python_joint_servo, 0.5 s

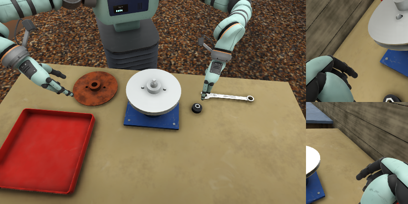R joints 56 88 -26 100 131 -70 43, 539 -290 236, -11 52 -85, 98 21 0, 43, tips 12 1 104, 13 78 105, 5 37 62. L joints 77 60 -51 95 96 -74 36, 610 157 135, 0 -2 -100, -81 58 -1, 45, tips 12 1 104, 12 -79 106, 5 -36 62. Torso joints 177. Base. Camera 926 -161 638, -52 20 -83, 31 95 3
right.servo_j([0.975, 1.529, -0.455, 1.750, 2.281, -1.220, 0.759])
right.gripper.move(0.043)
right.move_thumb(0.012, 0.001, 0.104)
right.move_index(0.013, 0.078, 0.105)
right.move_middle(0.005, 0.037, 0.062)
left.servo_j([1.351, 1.040, -0.897, 1.653, 1.680, -1.291, 0.634])
left.gripper.move(0.045)
left.move_thumb(0.012, 0.001, 0.104)
left.move_index(0.012, -0.079, 0.106)
left.move_middle(0.005, -0.036, 0.062)
torso.move(0.177)
base.move(0.000, 0.000, 0.000)

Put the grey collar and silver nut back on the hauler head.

right.servo_j([0.976, 1.529, -0.455, 1.749, 2.282, -1.221, 0.758])
right.gripper.move(0.044)
left.servo_j([1.252, 0.993, -0.917, 1.634, 1.561, -1.199, 0.563])
left.gripper.move(0.046)
left.move_thumb(0.013, 0.000, 0.105)
